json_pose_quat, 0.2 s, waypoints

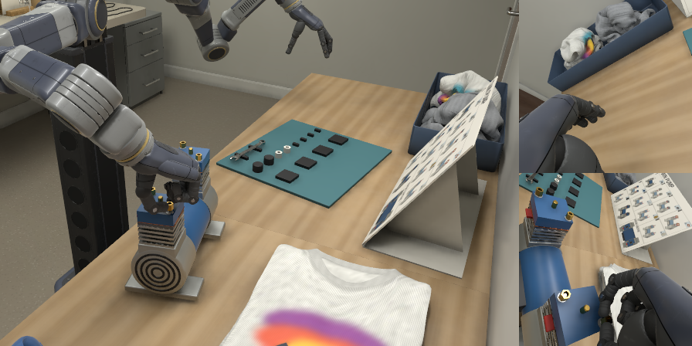R 478 -499 977, 0 1 -100, 50 86 0, 0, tips 14 36 107, 24 54 108, 6 45 70, -10 42 62, -21 41 56. L 373 447 975, 0 0 -100, -97 -26 0, 96, tips 15 12 123, 21 -106 124, 4 -106 125, -13 -107 122, -28 -104 102. Base. Camera 858 -1070 1425, -33 81 -49, 91 40 5
{"right": {"position": [0.478, -0.499, 0.977], "rotation": [0.001, -0.260, -0.966, -0.002], "gripper": 0.000, "thumb": [0.014, 0.036, 0.107], "index": [0.024, 0.054, 0.108], "middle": [0.006, 0.045, 0.070], "ring": [-0.010, 0.042, 0.062], "little": [-0.021, 0.041, 0.056]}, "left": {"position": [0.373, 0.447, 0.975], "rotation": [0.001, -0.793, 0.609, -0.001], "gripper": 0.096, "thumb": [0.015, 0.012, 0.123], "index": [0.021, -0.106, 0.124], "middle": [0.004, -0.106, 0.125], "ring": [-0.013, -0.107, 0.122], "little": [-0.028, -0.104, 0.102]}, "base": [0.000, 0.000, 0.000]}

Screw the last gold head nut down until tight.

{"right": {"position": [0.480, -0.499, 0.977], "rotation": [0.001, -0.260, -0.965, -0.001], "thumb": [0.010, 0.035, 0.106], "index": [0.027, 0.056, 0.107], "middle": [0.006, 0.045, 0.069], "little": [-0.022, 0.041, 0.056]}, "left": {"position": [0.374, 0.447, 0.975]}}
